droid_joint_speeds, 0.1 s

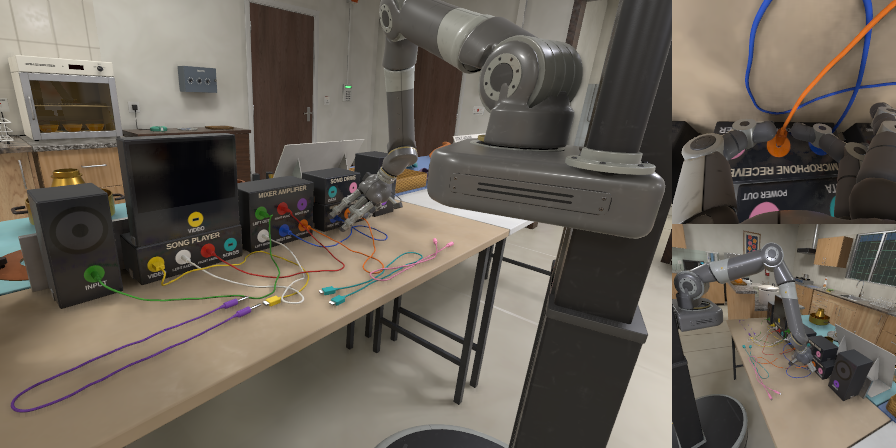R joints 31 62 -21 101 -68 -43 -21, 545 -389 39, 50 1 -87, 16 98 10, 18, tips 0 -22 158, 30 114 165, 0 19 160, -30 116 164. Torso joints 867. Base. Camera -7 718 437, 47 -82 -32, -86 -51 4

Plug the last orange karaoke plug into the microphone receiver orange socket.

[0.01, 0.01, 0.00, -0.01, -0.01, -0.01, 0.01, 0.88, 0.000, 0.000, 0.000, 0.000, 0.000, 0.000, 0.000, 0.000, 0.000, 0.000, 0.004, -0.012, 0.000, 0.000, 0.000, 0.00]
